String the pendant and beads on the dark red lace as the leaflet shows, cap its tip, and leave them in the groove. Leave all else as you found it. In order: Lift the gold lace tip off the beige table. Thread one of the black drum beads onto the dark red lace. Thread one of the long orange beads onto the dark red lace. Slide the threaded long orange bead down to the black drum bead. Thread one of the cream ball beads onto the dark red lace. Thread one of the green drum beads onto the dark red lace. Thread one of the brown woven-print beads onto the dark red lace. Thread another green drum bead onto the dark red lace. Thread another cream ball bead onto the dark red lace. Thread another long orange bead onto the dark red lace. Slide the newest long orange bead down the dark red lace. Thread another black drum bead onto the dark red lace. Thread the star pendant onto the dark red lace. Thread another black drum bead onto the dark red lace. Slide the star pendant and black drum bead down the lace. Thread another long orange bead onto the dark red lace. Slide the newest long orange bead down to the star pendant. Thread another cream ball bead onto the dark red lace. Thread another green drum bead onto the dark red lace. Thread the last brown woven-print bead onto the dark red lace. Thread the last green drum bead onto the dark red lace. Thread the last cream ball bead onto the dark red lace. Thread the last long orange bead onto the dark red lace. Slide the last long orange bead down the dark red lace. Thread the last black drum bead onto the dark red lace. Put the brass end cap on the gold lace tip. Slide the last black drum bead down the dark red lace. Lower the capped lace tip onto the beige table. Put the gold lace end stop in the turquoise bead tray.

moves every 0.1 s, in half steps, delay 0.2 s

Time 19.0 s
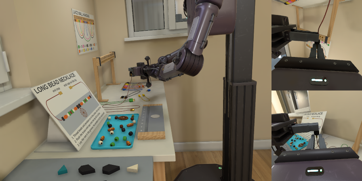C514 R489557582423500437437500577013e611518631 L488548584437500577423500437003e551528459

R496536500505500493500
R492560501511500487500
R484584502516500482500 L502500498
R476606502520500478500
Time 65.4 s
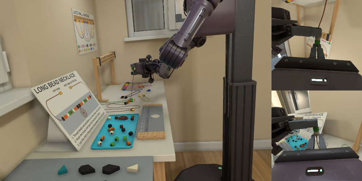C514 R491555581423500437437501577013e611513637 L492542584436501577423500436003e536520459

R496556500511500489500
R490582499514500483500
R482604502518500478500
R478610504520500476500e452528481
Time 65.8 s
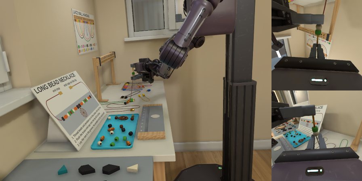C514 R490565582423509437437500577013e609514637 L492542584436501577423500436003e536520459

R476604504520500476500
R495576511514500483512
R531536525509500491500
R555510533
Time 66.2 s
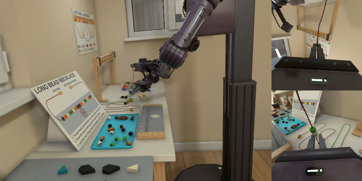C514 R485588583426530439437501577013e598519633 L491542584436501577423500436003e536520459

R561500532
R551500525
R532498517
R517498508
